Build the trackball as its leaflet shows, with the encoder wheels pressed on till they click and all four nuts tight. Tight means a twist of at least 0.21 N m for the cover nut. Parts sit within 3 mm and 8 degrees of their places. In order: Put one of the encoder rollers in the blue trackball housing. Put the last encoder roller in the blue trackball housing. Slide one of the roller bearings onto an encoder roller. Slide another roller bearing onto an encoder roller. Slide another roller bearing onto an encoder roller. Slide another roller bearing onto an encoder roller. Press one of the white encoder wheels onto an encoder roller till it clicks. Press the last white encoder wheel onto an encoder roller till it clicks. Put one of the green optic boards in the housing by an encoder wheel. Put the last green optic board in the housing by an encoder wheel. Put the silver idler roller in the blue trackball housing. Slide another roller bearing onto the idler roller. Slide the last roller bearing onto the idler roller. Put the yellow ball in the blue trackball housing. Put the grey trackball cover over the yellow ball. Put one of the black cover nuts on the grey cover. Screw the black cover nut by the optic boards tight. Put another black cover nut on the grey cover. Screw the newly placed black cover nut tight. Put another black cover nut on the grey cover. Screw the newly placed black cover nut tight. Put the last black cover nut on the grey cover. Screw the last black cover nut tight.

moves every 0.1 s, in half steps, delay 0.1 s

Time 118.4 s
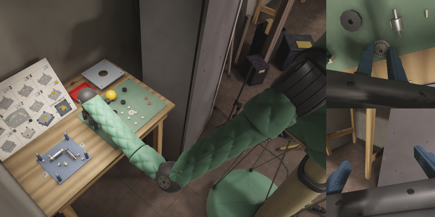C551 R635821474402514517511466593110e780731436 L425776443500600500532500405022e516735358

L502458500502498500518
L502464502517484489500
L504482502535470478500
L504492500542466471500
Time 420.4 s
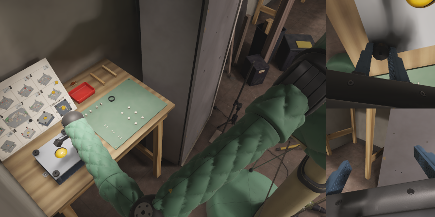C551 R635821474402514517511466593110e780731437 L421762400499600500472500596027e500680305

hold
L504494500500504500500
hold
hold
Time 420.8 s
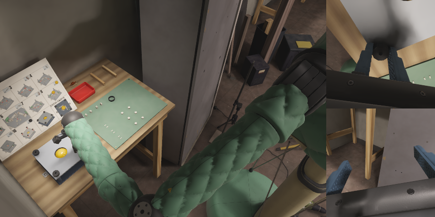C551 R635821474402514517511466593110e780731437 L421762400499600500484500599027e500679305

L504494500500536500500
L504494500500566500500
L502494500500552500500
hold
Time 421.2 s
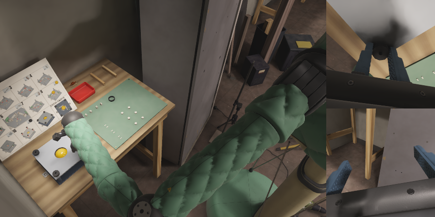C551 R635821474402514517511466593110e780731437 L421762400500600500512500599026e499678305

hold
hold
L502496500500500502510
L502496500500500502508
hold
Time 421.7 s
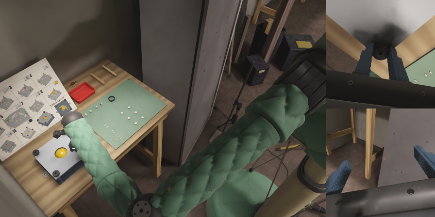C551 R635821474402514517511466593110e780731437 L421762400499600500516500599026e499678305

hold
L504486500
L504466500
L508448508
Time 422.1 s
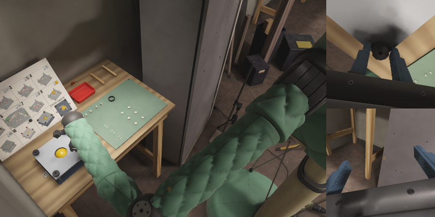C551 R635821474402514517511466593110e780731437 L421762400499600500516500599034e499677305

L522438525
L535438544
L546450557
L552462567
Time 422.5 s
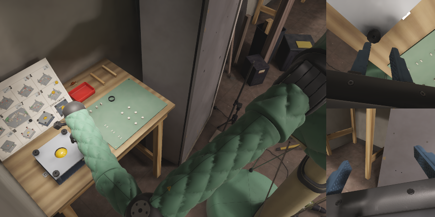C551 R635821474402514517511466593110e780731437 L426749406499600500516500599034e498674305

L554464569
L552464569
L552464569
L543472554
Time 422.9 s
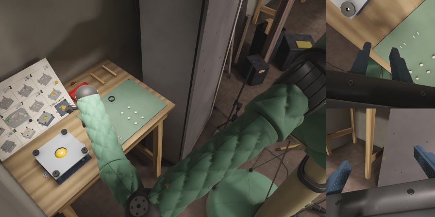C551 R635821474402514517511466593110e780731437 L437742421499600500516500599034e496679311

L524484525
hold
hold
hold
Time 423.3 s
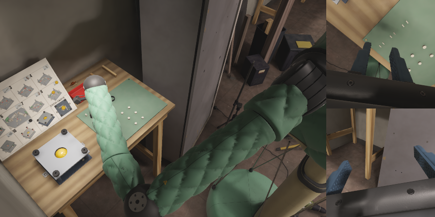C551 R635821474402514516511466593110e780731437 L441740426499600500516500599034e496681312

hold
hold
hold
hold
